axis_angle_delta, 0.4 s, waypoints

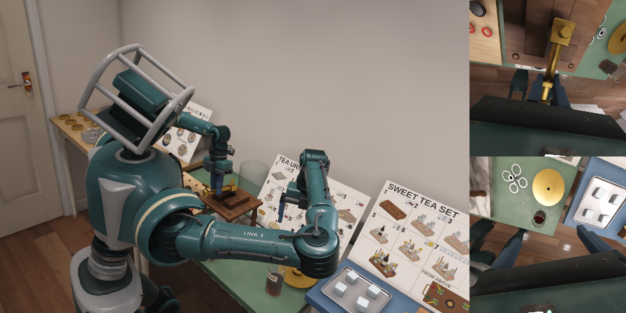R 439 -233 285, 0 1 -100, 67 -74 0, 110. L 347 116 220, -11 -19 -97, 22 -96 16, 19. Base. Camera -192 -808 907, 49 74 -45, 85 -52 7

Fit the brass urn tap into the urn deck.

right position: 0.0 0.0 0.0
left position: -0.2 -0.1 -1.0; rotation: 0.55 0.42 -0.72 0.7; gripper: 0.0
